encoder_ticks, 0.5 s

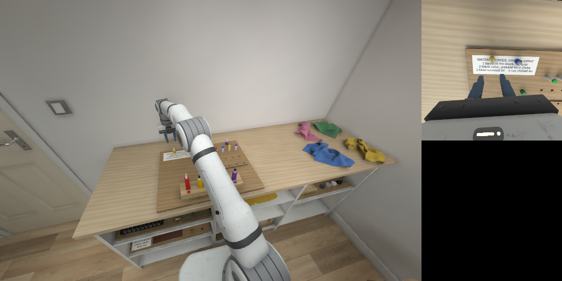R joints -19 53 50 0 77 11, 731 233 146, 0 -1 -100, 15 -99 1, 36. Torso joints 494. Base. Camera 9 133 679, 77 -16 -62, -20 -98 0
1829,2647,2622,2043,2924,2170,36,494,0,0,2048

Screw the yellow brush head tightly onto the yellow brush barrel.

1834,2717,2579,2042,2889,1984,36,494,0,0,2048
